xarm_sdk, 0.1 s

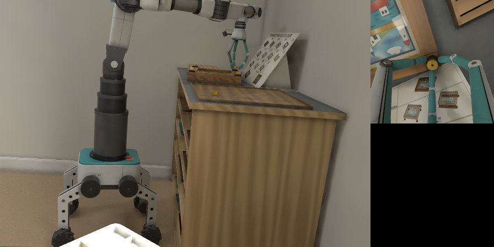R 663 131 868, 0 0 -100, 91 42 0, 31, tips 0 -22 199, 19 11 199, -19 11 200. Base. Camera -66 -1784 1016, 23 94 -23, 97 -22 8
arm.set_servo_cartesian([662.6, 130.6, 867.9, 180.0, -0.1, 114.6])
arm.set_gripper_position(150)
arm.move_thumb(0.0, -21.9, 199.2)
arm.move_index(19.0, 10.6, 199.3)
arm.move_middle(-19.0, 10.8, 199.6)
base.move(0.0, 0.0, 0.0)

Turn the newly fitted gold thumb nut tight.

arm.set_servo_cartesian([662.6, 130.5, 867.8, 180.0, -0.1, 114.5])
arm.set_gripper_position(105)
arm.move_thumb(0.0, -17.9, 199.2)
arm.move_index(15.0, 8.6, 199.3)
arm.move_middle(-14.0, 8.8, 199.6)
base.move(0.1, 0.1, 0.0)
